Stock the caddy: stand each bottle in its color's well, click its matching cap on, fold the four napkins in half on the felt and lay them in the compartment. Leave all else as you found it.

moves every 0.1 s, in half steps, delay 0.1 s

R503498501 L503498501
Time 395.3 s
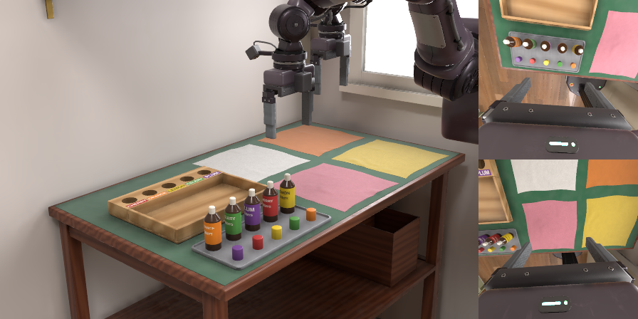C519 R555591641500600500567500575110e636498648 L523594563500600500567500575110e571512505

B500503500
B500511500
B500521500
B500531499
B500539499
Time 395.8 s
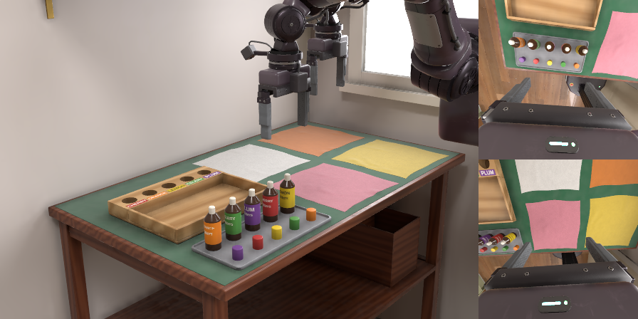C519 R550591635500600500567500574110e630498641 L518594557500600500567500575110e565512498

B500545499
B500550500
B500552500
B500551499
B500548499
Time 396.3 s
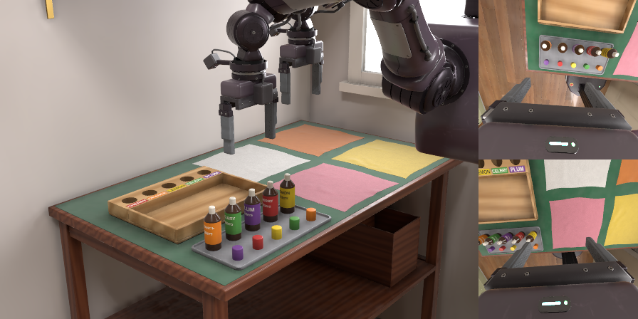C519 R531591614500600500567500574110e612498621 L499594536500600500567500574110e546512478

B500544499
B500537499
B500529500
B500519500
B500509500
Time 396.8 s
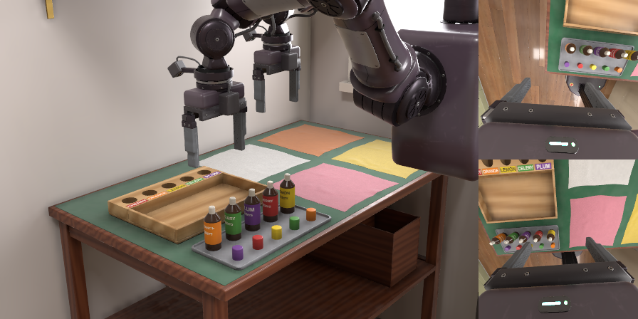C519 R518591600500600500567500574110e600498607 L486594522500600500567499574110e534512465

hold
hold
hold
hold
hold
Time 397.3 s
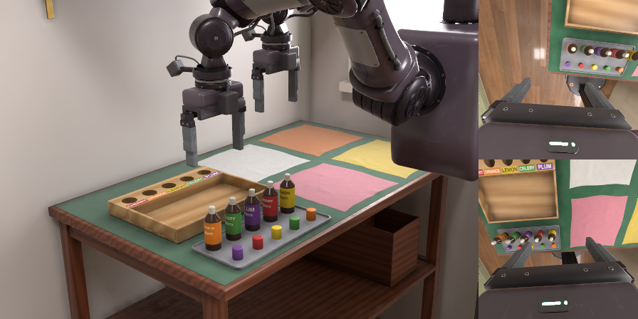C519 R519591601500600500567500574110e599498607 L487594523500600500567500574110e533512464

hold
hold
hold
R513500509500508500500
R520500516500514500500
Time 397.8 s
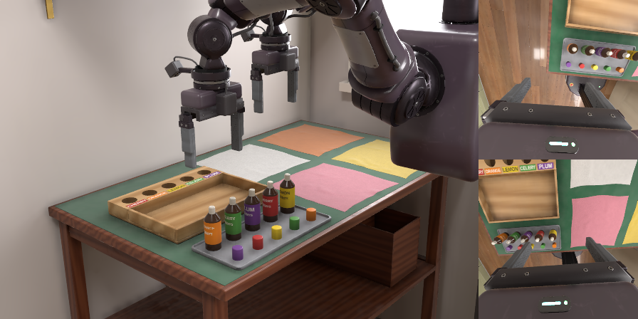C519 R519591601500600500569500573110e600498607 L486594523500600500567500574110e533512464

R527500523500520500500
R534500531500526500500
R537502536500530500500
R540502536500532500500
R540502536500532500500e525498536
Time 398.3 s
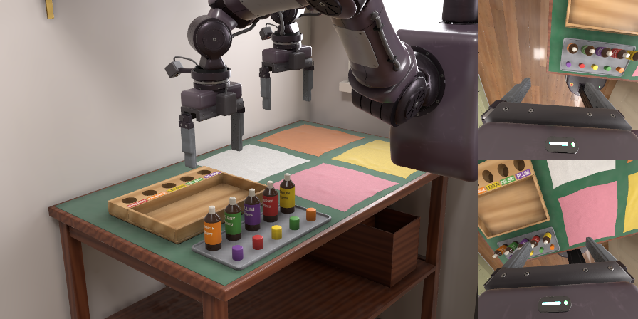C519 R528592609500600500585500553110e606496614 L486594523500600500567500574110e533512464

R540502536501532502500e523504544
R540502536500532500500e523508547
R541502538500532500500e523510547
R541502538500534500500e523512547
R541502535500534500500e525514546
